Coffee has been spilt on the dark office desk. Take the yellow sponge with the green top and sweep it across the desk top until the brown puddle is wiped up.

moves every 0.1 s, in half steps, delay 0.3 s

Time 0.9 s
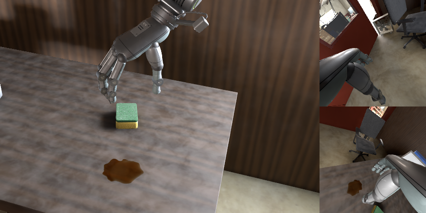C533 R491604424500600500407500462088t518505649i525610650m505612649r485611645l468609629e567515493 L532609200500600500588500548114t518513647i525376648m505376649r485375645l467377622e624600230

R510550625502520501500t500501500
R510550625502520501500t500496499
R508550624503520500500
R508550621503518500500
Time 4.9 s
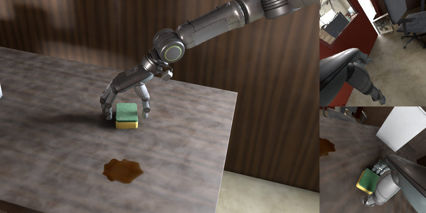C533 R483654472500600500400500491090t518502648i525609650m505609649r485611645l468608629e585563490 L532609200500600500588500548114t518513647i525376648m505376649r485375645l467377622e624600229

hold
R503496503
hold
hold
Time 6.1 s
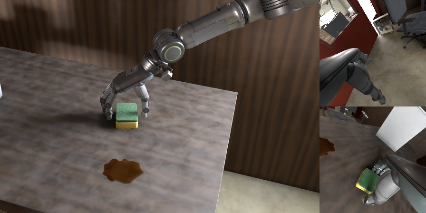C533 R483654472500600500400500491083t518506648i525607650m505606649r485608645l468601631e585563490 L532609200500600500588500548114t518513647i525376648m505376649r485375645l467377622e624600229

Rt500503500i500496500m500495500r500495500l500498500
Ri500495500m500496500r500496500
Rt500504500
Rt500505500
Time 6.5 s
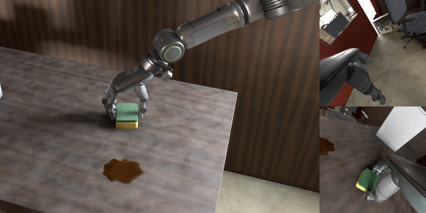C533 R483654472500600500400500491061t518516648i525595650m505594649r485595645l467596630e585563490 L532609200500600500588500548114t518513647i525376648m505376649r485375645l467377622e624600229

hold
Rt500504499i500497499m500498499r500496500l500497500
Rt500504499i500496499r500493500l500494500
Rm500497499
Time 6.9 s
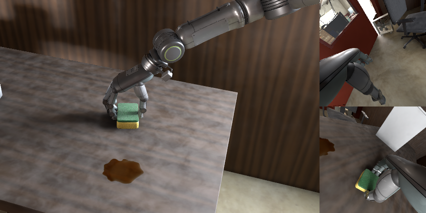C533 R483654472500600500400500491057t518517648i525592650m505592649r485592645l467594630e585563490 L532609200500600500588500548114t518513647i525376648m505376649r485375645l467377622e624600229

R503488497t500504500m500498500
R502472489
R505458473l500499500
R508454451t500505500i500497500r500498500
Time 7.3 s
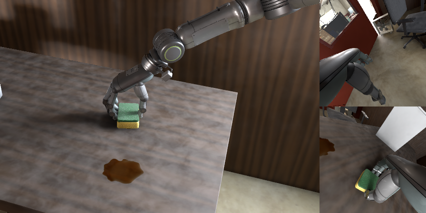C533 R483654472500600500400500491055t518518648i525590649m505590649r485587645l467588630e585563490 L532609200500600500588500548114t518513647i525376648m505376649r485375645l467377622e624600229

R514462427m500499500
R516480405l500499500
R518494394i500497500m500498500r500497500l500498500
R518502391
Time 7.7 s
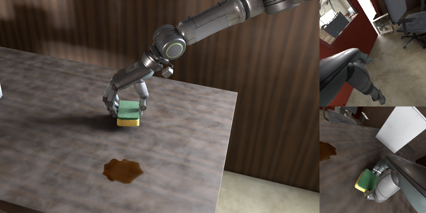C533 R484650469500600500400500491054t518518648i525590649m505589649r485586645l467587630e585560492 L532609200500600500588500548114t518513647i525376648m505376649r485375645l467377622e624600229

R516502405
R513502424t499504500
R511502448t499503500r500498499
hold
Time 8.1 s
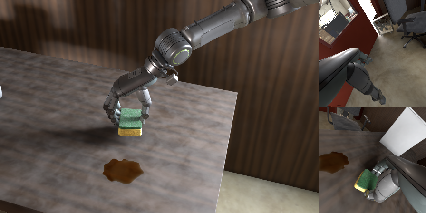C533 R486648454500600501400500491052t519518648i525589649m505589649r485585645l467586630e585564490 L532609200500600500588500548114t518513647i525376648m505376649r485375645l467377622e624600229

hold
Ri500499500r500498500
hold
hold
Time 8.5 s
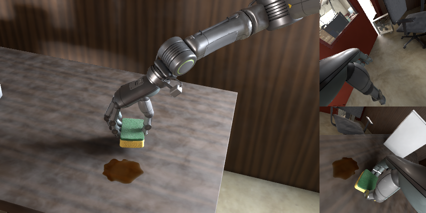C533 R487649444500600501400500491053t518517649i525588649m505588649r485584645l467585630e586570487 L532609200500600500588500548114t518513647i525376648m505376649r485375645l467377622e624600230

hold
R498516493
R495536482
R486542464
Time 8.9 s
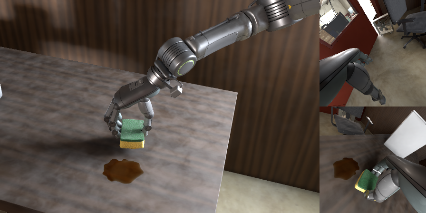C533 R487649443500600500400500491053t518517649i525589649m505588649r485584645l467585630e586571486 L532609200500600500588500548114t518513647i525376648m505376649r485375645l467377622e624600230

R477534448
R465518424
R458508408
R453502393t501503500
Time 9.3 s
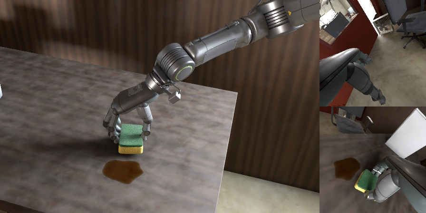C533 R486653441500600500400500491053t518517649i525589649m505588649r485584645l467585630e586576483 L532609200500600500588500548114t518513647i525376648m505376649r485375645l467377622e624600230

R450500387
R451500386
R458500387
R485500396
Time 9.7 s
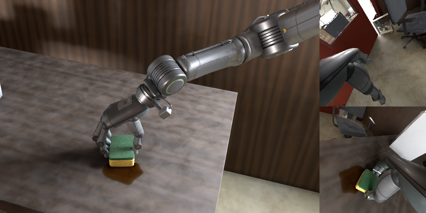C533 R480655429500600501400500491053t517517648i525588649m505588649r485584645l467585630e581588472 L532609200500600500588500548114t518513647i525376648m505376649r485375645l467377622e624600230

R518498410
R555498434
R580498461
R585500506
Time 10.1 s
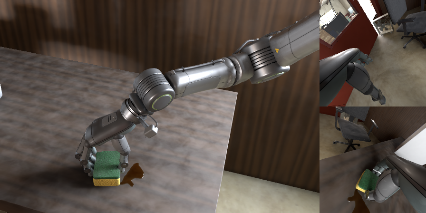C533 R473655411500600501400500491054t517516649i525588649m505588649r485584645l467585630e573598458 L532609200500600500588500548114t518513647i525376648m505376649r485375645l467377622e624600230

R580500549
R571502583
R562502602
R558500610
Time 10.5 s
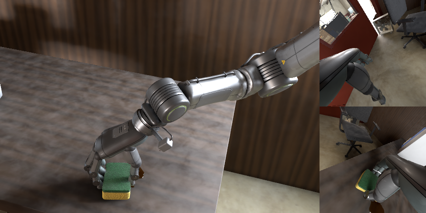C533 R482655403500600501400500491054t518516649i525589649m505588649r485584645l467585630e580603454 L532609200500600500588500548114t518513647i525376648m505376649r485375645l467377622e624600230

R554498611
R544484605
R532470597
R510456601
